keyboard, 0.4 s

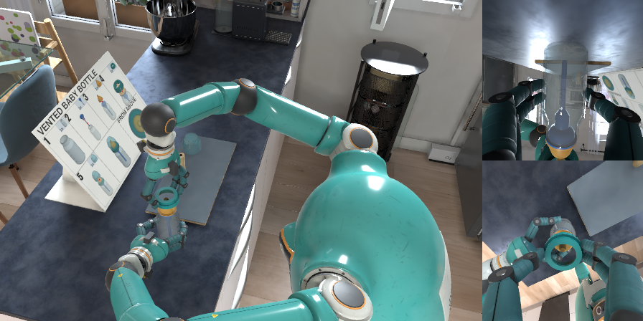R -151 812 724, -1 100 0, 65 1 76, 52, tips 0 -35 145, 12 35 146, -12 35 147. L -151 929 723, 30 34 89, -95 -1 32, 55, tips 0 39 145, 12 -34 146, -12 -33 147. Base. Camera 995, 3 69 73, 100 -4 0

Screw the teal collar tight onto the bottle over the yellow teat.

R> a1 f11 s1 x14 L> x15
